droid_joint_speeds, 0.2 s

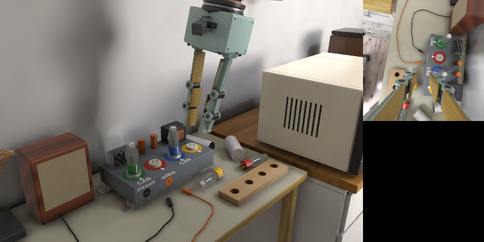R joints -22 44 96 17 32 -82, 817 374 176, 9 20 -98, 100 0 9, 36. Torso joints 145. Base. Camera 319 905 469, 67 -64 -38, -69 -72 -1

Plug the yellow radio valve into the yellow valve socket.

[-0.28, 0.13, -0.18, -1.22, 0.28, 1.18, 0.82, 0.000, 0.000, 0.000, 0.00]
